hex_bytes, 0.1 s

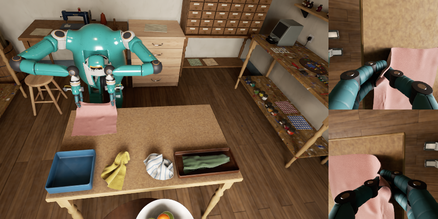R -515 925 975, 3 97 -25, -12 26 96, 0, tips 0 -6 146, 12 3 147, -12 3 147. L -296 924 1006, 3 96 -27, 14 -27 -95, 0, tips 0 7 146, 12 -2 147, -12 -4 147. Base. Camera 1000, 5 69 72, 100 -7 0

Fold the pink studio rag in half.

8007BF7D67C2802800FFF8008008008008008008008008007FE8427D7850800801FFF800800800800800800800800800800800800
